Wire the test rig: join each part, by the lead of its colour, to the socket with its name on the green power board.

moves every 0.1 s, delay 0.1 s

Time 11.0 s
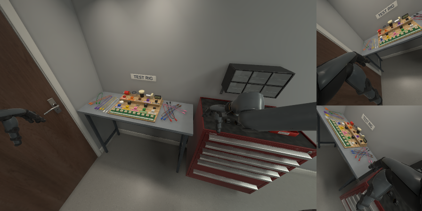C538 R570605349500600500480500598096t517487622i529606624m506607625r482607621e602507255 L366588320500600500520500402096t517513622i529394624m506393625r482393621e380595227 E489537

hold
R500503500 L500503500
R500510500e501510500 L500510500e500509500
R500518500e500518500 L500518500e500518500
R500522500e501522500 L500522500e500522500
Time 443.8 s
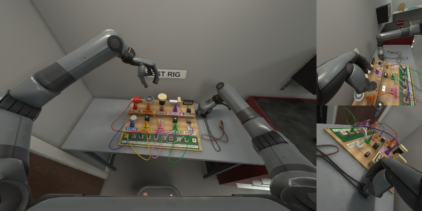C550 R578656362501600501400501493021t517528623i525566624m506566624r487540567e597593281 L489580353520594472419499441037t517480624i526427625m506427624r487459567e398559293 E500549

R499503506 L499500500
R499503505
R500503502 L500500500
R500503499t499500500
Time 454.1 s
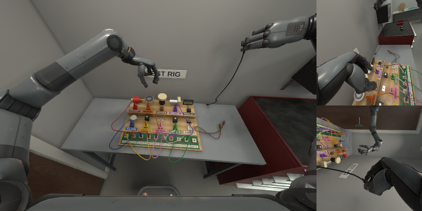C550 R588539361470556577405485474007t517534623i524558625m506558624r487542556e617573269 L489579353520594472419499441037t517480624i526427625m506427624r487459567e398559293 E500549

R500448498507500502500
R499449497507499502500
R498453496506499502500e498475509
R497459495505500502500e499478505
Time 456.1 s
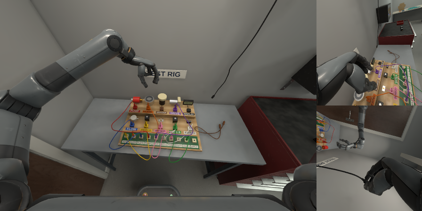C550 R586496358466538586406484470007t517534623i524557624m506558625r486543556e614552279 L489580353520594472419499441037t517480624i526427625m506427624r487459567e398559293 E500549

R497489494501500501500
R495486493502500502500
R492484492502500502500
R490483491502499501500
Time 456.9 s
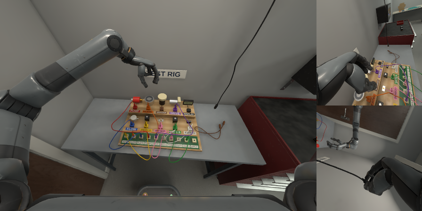C550 R579483352464532588407483468007t517534623i524557624m506558625r486543556e613548280 L489580353520594472419499441037t517480624i526427625m506427624r487459567e398559293 E500549

R474478489503498501500
R470478488503497501500e496490503
R466478488503497501500
R464477487503497500500
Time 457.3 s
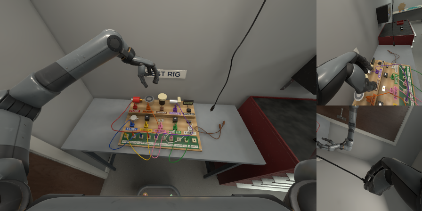C550 R568474347461528588408483465007t517534623i524557624m506558625r486543556e611543282 L489580353520594472419499441037t517480624i526427625m506427624r487459567e398559293 E500549

R461477487503496499500
R457480488502495498500
R455482490502495498500
R455484491502495497500
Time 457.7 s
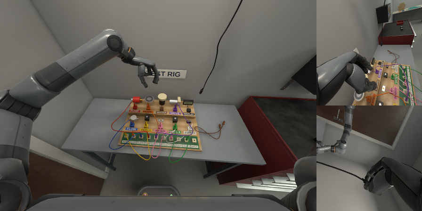C550 R551465341456526586410486459007t517534623i524557624m506558625r486543556e606536287 L489579353520594472419499441037t517480624i526427625m506427624r487459567e398559293 E500549

R455487492501495497500
R457490493500495497500
R460492494501495497500t501514496
R464493494501495497500e483484507
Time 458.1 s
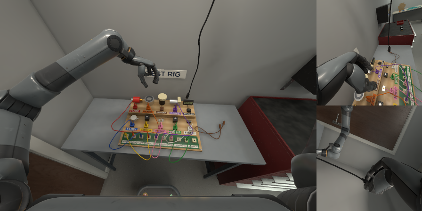C550 R531459338452527583413490452007t517534623i524557624m506558625r486543556e597528292 L489579353520594472419499441037t517480624i526427625m506427624r487459567e398559293 E500549

R467494495500495496500
R471494496500496497500
R473495496500496497500
R477496497500497497500
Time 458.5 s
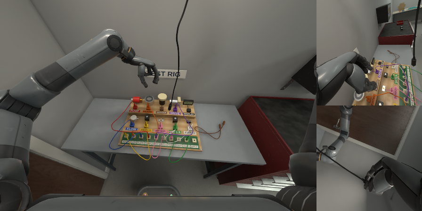C550 R516456336447530580416495446007t516534624i524557624m506558625r486543556e589522295 L489579353520594472419499441037t517480624i526427625m506427624r487459567e398559293 E500549

R480496497500497498500
R483496497500497498500
R487497497501498498500
R490498499
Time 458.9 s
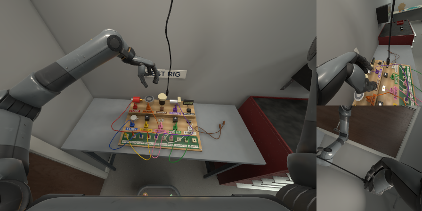C550 R507455334445532577418499442007t516534624i524557624m506558625r486543556e583517297 L489579353520594472419499441037t517480624i526427625m506427624r487459567e398559293 E500549

R493498499500499499500
hold
hold
hold
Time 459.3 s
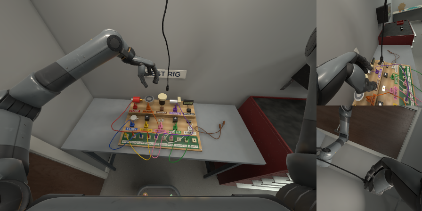C550 R503454334445533576419500441007t516534624i524557624m506558625r486543556e580516297 L489579353520594472419499441037t517480624i526427625m506427624r487459567e398559293 E500549

hold
hold
Rt503514495i499492497
hold
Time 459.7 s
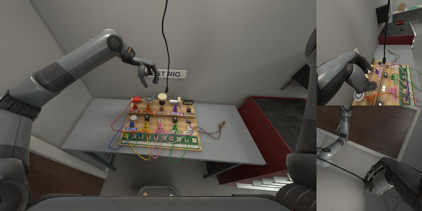C550 R504454334444533576419500441007t516534624i524557624m506558625r486543556e580516297 L489579353520594472419499441037t517480624i526427625m506427624r487459567e398559293 E500549

hold
L511501493502500501500e501498501
L523503486504500502500e503496503
L528504483506500503500
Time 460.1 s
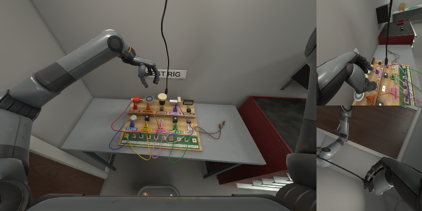C550 R504454334445533576419500441007t517534623i524557624m506557624r486543556e581516297 L491580352519594473419500441037t517480624i526427625m506427624r487459567e398559293 E500549

L526504484506500503500
L516501490
L505500496
hold
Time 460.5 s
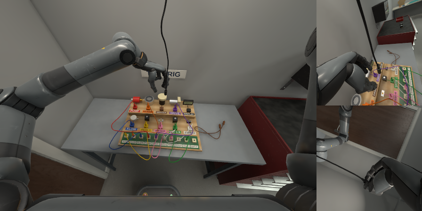C550 R504454334445533576419500441007t517534623i524557624m506557624r486543556e580516297 L500581347516597480419501441037t517480624i526427625m506427624r487459567e400558295 E500549

hold
hold
hold
hold
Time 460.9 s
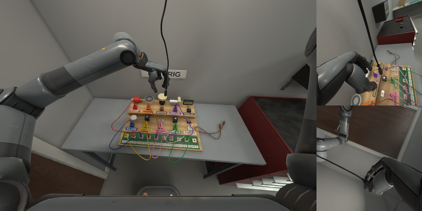C550 R503454334445533576419500441007t517534623i524557624m506557624r486543556e581516297 L501581346516597480419501441037t517480624i526427625m506427624r487459567e400558295 E500549

hold
hold
hold
L500500500
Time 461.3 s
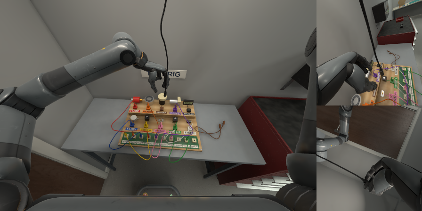C550 R504454334444533576419500441007t517534623i524557624m506557624r486543556e580516297 L501581346516597480419501441037t517480624i526427625m506427624r487459567e400558295 E500549

hold
L501500497
L504502490498500500500
L505503486497500499500
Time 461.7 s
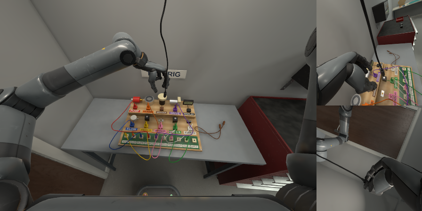C550 R504454334445533576419500441007t517534623i524557624m506557624r486543556e580516297 L501581346516597480419501441037t517480624i526427625m506427624r487459567e400558295 E500549

L504502490
hold
hold
hold
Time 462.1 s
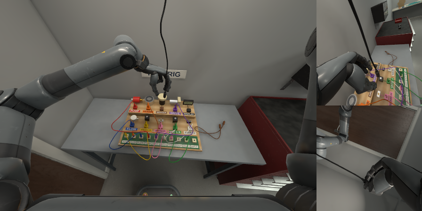C550 R504454334444533576419500441007t517534623i524557624m506557624r486543556e580516297 L503582342517596477419500441037t517480624i526427625m506427624r487459567e399559295 E500549

hold
hold
hold
hold
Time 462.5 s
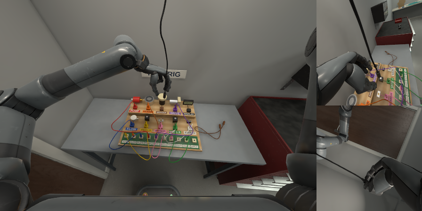C550 R504454334445533576419500441007t517534623i524557624m506557624r486543556e580516297 L503582342517596477419500441037t517480624i526427625m506427624r487459567e399559295 E500549

hold
hold
L504499491499500499500t500495500i500504500m500503500
L508499484497500499500t500493500i500505500m500505500
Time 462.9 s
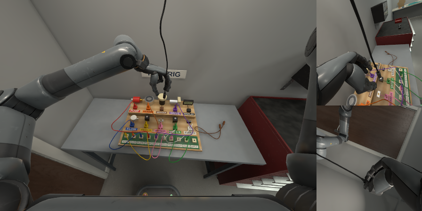C550 R504454334445533576419500441007t517534623i524557624m506557624r486543556e580516297 L503582342517596477419500441037t517480624i526427625m506427624r487459567e400559295 E500549

L508499485498500499500i500505500
L506499490t500495500i499505500m500505500
L502500495t500496500i499505500m500505500
L500500497t500496500i499505500m500505500
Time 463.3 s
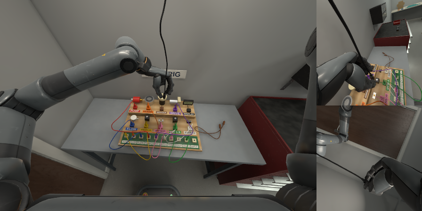C550 R504454334444533576419500441007t517534623i524557624m506557624r486543556e580516297 L506582337518595475419500441024t517473624i525432625m506432624r487459567e399559295 E500549

Lt500495500i499506500m500505500
L500500499t500495500i499506500m500505500
Lt500495500i499506500m500505500
L500500499t500495500i499506500m500505500
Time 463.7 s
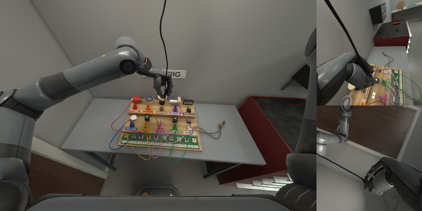C550 R504454334445533576419500441007t517534623i524557624m506557624r486543556e580516297 L506582336518595475419500441014t517468624i525438625m506438624r487459567e399559294 E500549

Lt500497500i499506500m500505500
Lt500500499i500501499m500505500
Rt501514496i499493498m500493497 Lt500496499i500504499m500501500
Lt501489497i500506498m500502498r500500499
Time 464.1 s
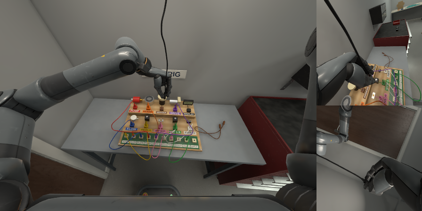C550 R504454334444533576419500441007t517534623i524557624m506557624r486543556e580516297 L506582335518595475419500441007t517467624i524443626m506444625r487459567e399559294 E500549

Lt502484495i499508497m500504497r500500497
hold
Lt502487496r500500497
R503503499498501500500 L497497500501500500500i499508497r500500497
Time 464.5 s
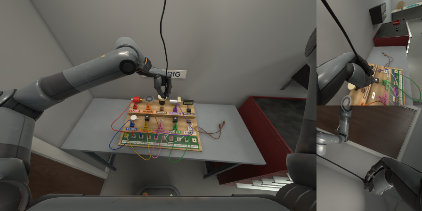C550 R504454334445533576419500441007t517534624i524557625m506557624r486543556e580516297 L506582335518595475419500441004t517464624i524444625m506443624r487459564e399559294 E500549

R506508497496502500500 L493492502502501499500i499509497
R513515495493504500500 L487484504504501498500r500500497
R519522493490506500500 L482477507506500497500
R524528491487507500500e529517491 L477471508508501497500t502487496m500506497r500500497
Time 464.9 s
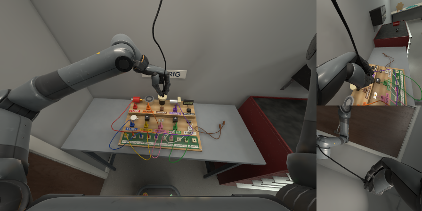C550 R507458333447537576417497444007t517534624i524557625m506557624r486543556e584518297 L503578337519596478419503442004t517464624i524443625m506443624r487459561e397558292 E500549

R527533490485508500500 L473466509510501496500
R528535490484509500500 L473464509511501496500t502486496r500499498
R526536491483509500500 L474464509510501496500t502485495i499510497
R524537493483509499500 L475463509510501496500r500499499
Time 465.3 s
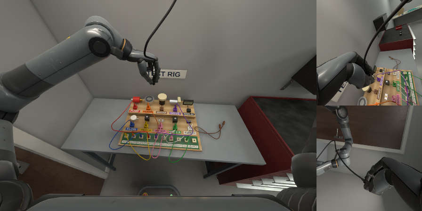C550 R518472329456553573411485457007t517534624i524557625m506557624r486543556e597527292 L492564341525597492419516444004t517464624i524444625m506443624r487459558e390555286 E500549

R523537494483510499500 L477464509510500496500r500499499e488489485
R520536495483510499500 L479465508511500496500r500499499
R518535496484509499500 L482464507511501496500
R515536497484509499500e518512480 L485464506511501496500
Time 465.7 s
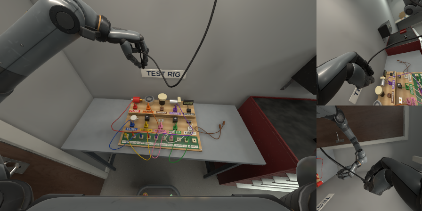C550 R528489326466570563406477475007t517534624i524557625m506557624r486543556e608535284 L482548345531595507420530448004t517464624i524444626m506443624r486458557e385550280 E500549

R512536499483509499500 L487465506511501496500
R509536501483509499500 L490465505511501496500t502484495i499510496m500507497
R507536503484509499500 L493465504511501495500
R504536505484510499500 L497465503511501495500
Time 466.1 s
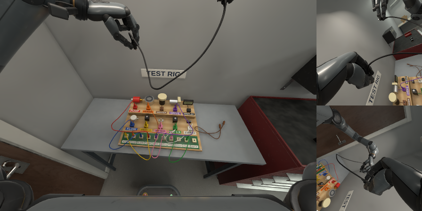C550 R534506325475584547404474495007t517534624i524557625m506557624r486543556e615541277 L476532348537590523421543456004t516464624i524444626m506443624r486457557e384548278 E500549

R501537506483510499500 L499465502511501495500m500507496e501494501
R497537508484510500500 L503465501511501495500
R494537509484510500500 L506464501511501495500
R492538511485510500500e502504497 L509465500512502495500
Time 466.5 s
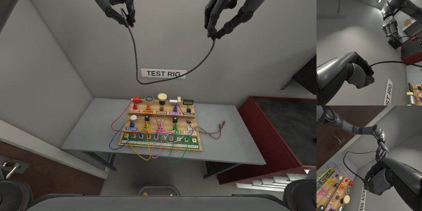C550 R535523327481594528404476516007t517534624i524557625m506557624r486543556e618544272 L476516350544582537424556465004t516464624i524444625m506443624r486457557e384546279 E500549

R489539513485511500500e501503499 L512464499512502495500
R487539513485511500500 L515464498512502495500
R484539514485511501500 L517463497512502495500
R482540515486512502500 L520464497512502494500
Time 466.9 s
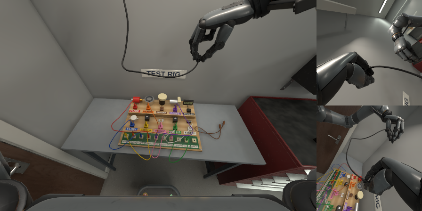C550 R530540332484598508408482536007t517534624i524557625m506557624r486543556e618546273 L481500350550571549428566478004t516464624i524444625m506443624r486457557e388544283 E500549

R480540516486512502500 L523465497512502494500
R478540517487512501500 L524465497512503495500
R477540518487512501500 L525464496512503495500
R479536517488512501500 L523468496511502494500e515489511
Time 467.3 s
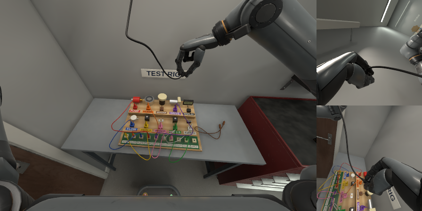C550 R522558338482598489417490555007t517534624i524557625m506557624r486543556e614552279 L491484349557557558433574493004t516464624i524444625m506443624r486457557e395540290 E500549

R482530514490510501500 L520473497510501495500
R485522510493507501500 L515479497507501496500
R490514507496505501500 L510486497505501498500
R495507503498503500500 L506493498503501499500t503484494
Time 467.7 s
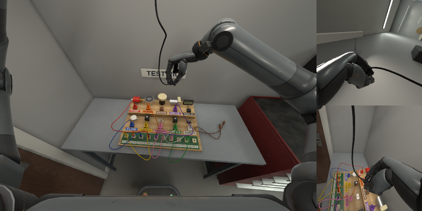C550 R513571344478595477426499567007t517534624i524557625m506557624r486543556e609557285 L500472348562545564438578505004t516464624i524444625m506443624r486457557e401536295 E500549

hold
R500500500
hold
hold
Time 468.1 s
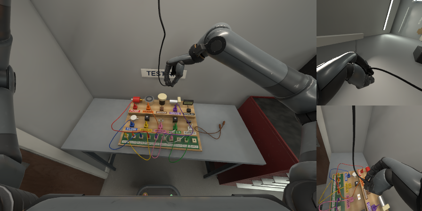C550 R512573345477594475428500569007t517534624i524557625m506557624r486543556e608557287 L501470348563543565439579508004t517464624i524444625m506443624r486457557e403535296 E500549

Rt502512496m500495497
Rt501505499i500497499m500498499
Rt500499500i500501500m500501500
Rt500499500m500501500
Rt500499500i500502500m500502500
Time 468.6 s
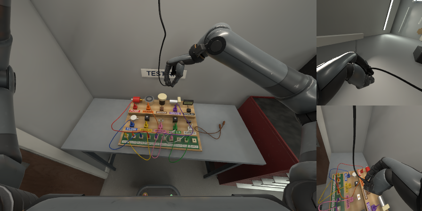C550 R512573345477594475428500569008t517533624i524558625m506558624r486543556e608557286 L501470348563543565439579508004t517464624i524444625m506443624r486457557e403535296 E500549

Rt500495500i501506500m500506500r500499503
Rt500490500i501511500m500511500r500499505
Rt500488500i501514500m500513500r500499505
Ri501510500m500510500r500499506
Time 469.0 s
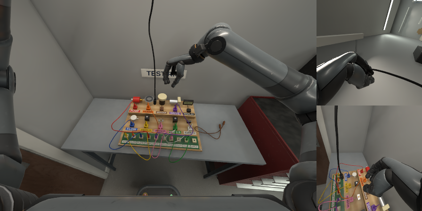C550 R512573345477594475428500569018t517528624i525563625m506563624r487542559e608557286 L501470348563543565439579508004t517464624i524444625m506443624r486457557e403535296 E500549

Rt500496500r500499505
Rr500499504
hold
hold
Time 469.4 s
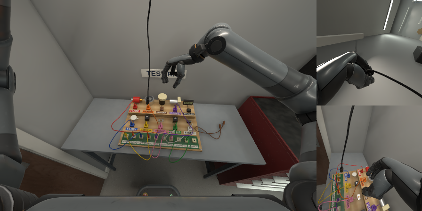C550 R512573345477594476428500569036t517520624i526573625m506573624r487541566e608557286 L501470348563543565439579508004t517464624i524444625m506443624r486457557e403535296 E500549

Rr500500501
hold
hold
R500500500
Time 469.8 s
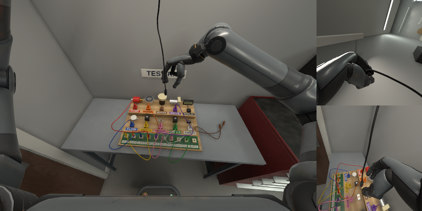C550 R512573345477594476428500569036t517520624i526573625m506573624r487540567e608557286 L501470348563543565439579508004t517464624i524444625m506443624r486457557e403535296 E500549

R503503503
R506506506500500501500
R509509510
R511511512
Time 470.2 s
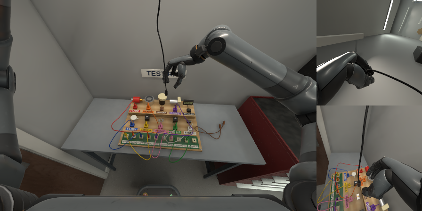C550 R514575347476594476428500569036t517520624i526573625m506573624r487540567e608558286 L501470348563543565439579508004t517464624i524444625m506443624r486457557e403535296 E500549

R510511511501501500500
R509509509
R506506505
hold
